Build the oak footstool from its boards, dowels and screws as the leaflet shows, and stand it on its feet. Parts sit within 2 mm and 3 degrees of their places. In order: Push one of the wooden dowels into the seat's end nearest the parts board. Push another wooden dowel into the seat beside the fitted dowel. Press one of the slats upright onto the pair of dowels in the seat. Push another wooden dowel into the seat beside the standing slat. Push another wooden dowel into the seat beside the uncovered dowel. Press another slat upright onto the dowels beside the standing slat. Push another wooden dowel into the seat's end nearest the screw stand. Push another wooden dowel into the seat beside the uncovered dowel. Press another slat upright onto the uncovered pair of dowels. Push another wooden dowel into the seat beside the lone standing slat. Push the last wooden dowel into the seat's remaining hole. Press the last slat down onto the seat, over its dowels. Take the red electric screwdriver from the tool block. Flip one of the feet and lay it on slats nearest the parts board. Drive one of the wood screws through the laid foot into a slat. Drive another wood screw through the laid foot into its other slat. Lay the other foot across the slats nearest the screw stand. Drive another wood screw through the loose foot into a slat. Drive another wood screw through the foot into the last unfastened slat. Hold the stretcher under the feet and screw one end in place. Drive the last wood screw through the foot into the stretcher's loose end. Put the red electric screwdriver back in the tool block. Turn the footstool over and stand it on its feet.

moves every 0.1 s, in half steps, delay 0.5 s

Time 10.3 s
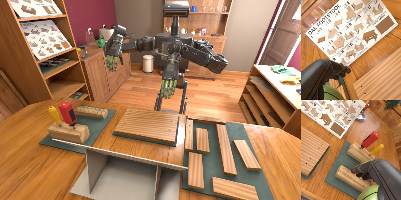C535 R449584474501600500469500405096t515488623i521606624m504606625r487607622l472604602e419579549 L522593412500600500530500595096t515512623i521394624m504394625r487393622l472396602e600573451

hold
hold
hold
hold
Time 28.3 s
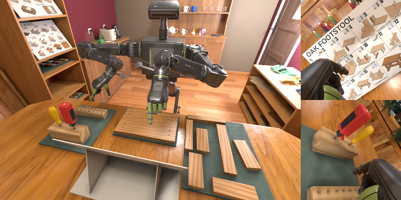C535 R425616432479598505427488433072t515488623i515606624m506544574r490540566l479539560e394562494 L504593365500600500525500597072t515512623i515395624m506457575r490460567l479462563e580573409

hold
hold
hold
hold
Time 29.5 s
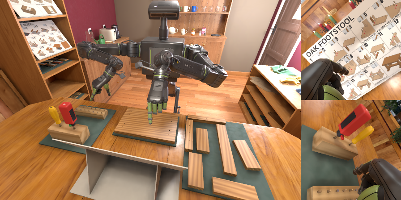C535 R425616432479598505427488433072t515488623i515606624m506544574r490540566l479539560e394562494 L504593365500600500525500597071t515512623i515395624m506457574r490460567l479461560e580573409

hold
hold
hold
hold
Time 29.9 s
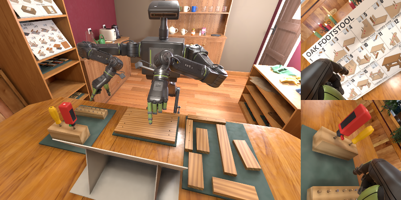C535 R425616432479598505427488433072t515488623i515606624m506544574r490540566l479539560e394562494 L504593365500600500525500597071t515512623i515395624m506457574r490460567l479461560e580573409

hold
hold
hold
hold
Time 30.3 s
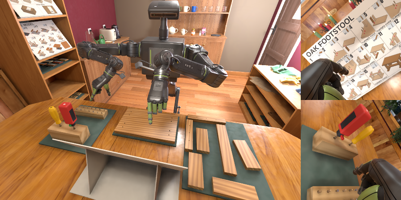C535 R425616432479598505427488433072t515488623i515606624m506544574r490540566l479539560e394562494 L504593365500600500525500597071t515512623i515395624m506457574r490460567l479461560e580573409

hold
hold
hold
hold
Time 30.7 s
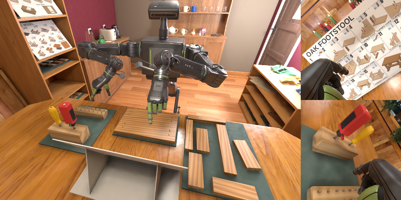C535 R425616432479598505427488433072t515488623i515606624m506544574r490540566l479539560e394562494 L504593365500600500525500597071t515512623i515395624m506457574r490460567l479461560e580573409

hold
hold
hold
hold
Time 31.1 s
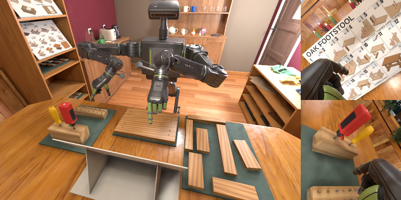C535 R425616432479598505427488433072t515488623i515606624m506544574r490540566l479539560e394562494 L504593365500600500525500597071t515512623i515395624m506457574r490460567l479461560e580573409

hold
hold
hold
hold
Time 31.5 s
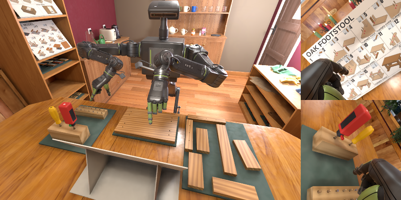C535 R425616432479598505427488433072t515488623i515606624m506544574r490540566l479539560e394562494 L504593365500600500525500597071t515512623i515395624m506457574r490460567l479461560e580573409

hold
hold
hold
hold
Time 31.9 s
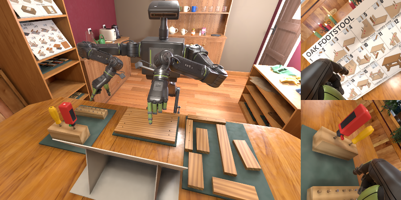C535 R425616432479598505427488433072t515488623i515606624m506544574r490540566l479539560e394562494 L504593365500600500525500597071t515512623i515395624m506457574r490460567l479461560e580573409

hold
hold
hold
hold
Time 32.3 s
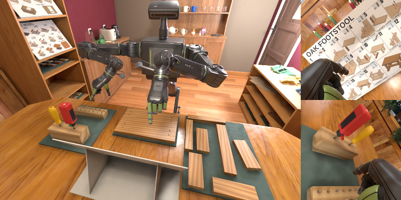C535 R425616432479598505427488433072t515488623i515606624m506544574r490540566l479539560e394562494 L504593365500600500525500597071t515512623i515395624m506457574r490460567l479461560e580573409

hold
hold
hold
hold
